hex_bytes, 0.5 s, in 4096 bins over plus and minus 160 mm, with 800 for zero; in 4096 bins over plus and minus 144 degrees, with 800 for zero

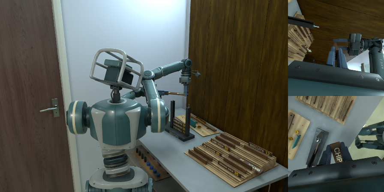R 278 546 1642, 0 98 -19, -35 -17 -92, 28. L 151 549 1691, 99 -1 -14, -1 -100 -2, 7. Base. Camera 918, 0 32 95, 100 1 0

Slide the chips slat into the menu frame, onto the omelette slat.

8008047F98018008019CE800800800800800800FFF800800800
